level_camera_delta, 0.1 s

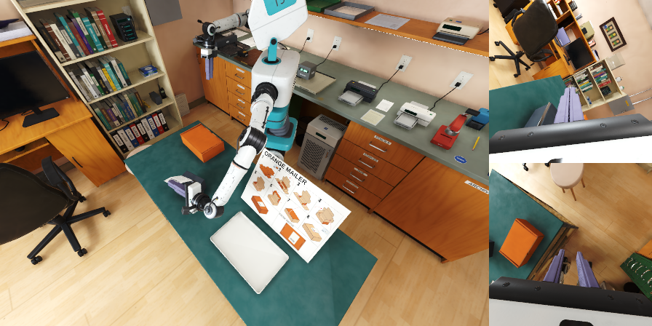R -235 641 1259, -12 98 -18, 31 21 93, 30. L -338 748 513, -80 14 58, 10 -92 37, 0. Base. Camera 920, -1 77 64, 100 2 0

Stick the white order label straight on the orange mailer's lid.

R500500500 L493464508500500500499 B500500500
